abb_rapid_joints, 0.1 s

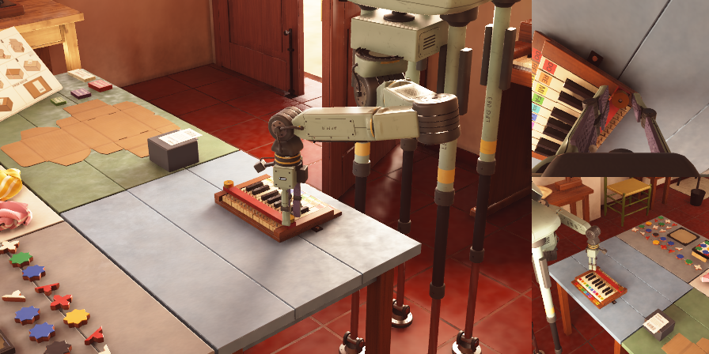R joints -60 101 95 140 87 79 -14, 531 -50 63, 0 0 -100, 91 41 0, 37. Torso joints 596. Base. Camera 1759 1063 999, -64 -62 -45, -68 73 -3
MoveAbsJ [-60.2,100.6,95.0,140.5,86.9,78.8,-13.9], vmax, fine, tool0;
g_MoveTo 36.9;
Set_torso [595.8];
Set_base [0.0,0.0,0.0];

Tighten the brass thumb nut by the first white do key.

MoveAbsJ [-60.2,101.6,95.2,140.5,86.3,77.8,-43.2], vmax, fine, tool0;
Set_base [-0.1,-0.1,0.0];
